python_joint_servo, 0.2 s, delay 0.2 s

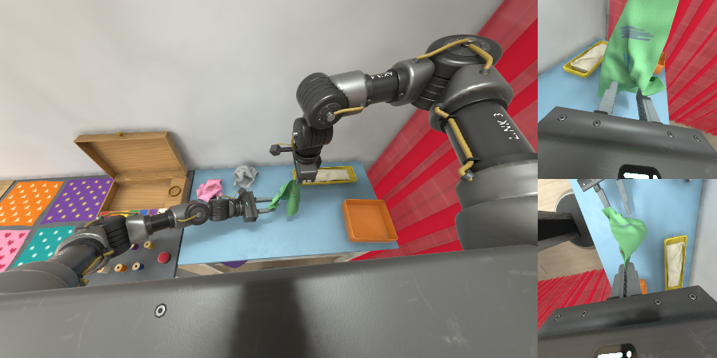R joints 94 21 -100 120 -80 0 99, 429 -133 341, 0 0 -100, 100 0 0, 2. L joints 37 28 -86 89 -8 8 37, 429 -42 166, 16 -94 -31, -99 -16 0, 34. Torso joints 916. Base. Head -5 57. Camera 120 -6 839, 54 -5 -84, -9 -100 0
right.servo_j([1.648, 0.359, -1.744, 2.089, -1.405, -0.009, 1.725])
right.gripper.move(0.002)
left.servo_j([0.644, 0.485, -1.496, 1.557, -0.139, 0.148, 0.649])
left.gripper.move(0.034)
torso.move(0.916)
base.move(0.000, 0.000, 0.000)
head.move(-0.086, 0.995)

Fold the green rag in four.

right.servo_j([1.648, 0.358, -1.743, 2.089, -1.405, -0.008, 1.726])
right.gripper.move(0.000)
left.servo_j([0.639, 0.531, -1.491, 1.588, -0.141, 0.163, 0.645])
base.move(0.000, 0.000, 0.001)
head.move(-0.083, 0.996)
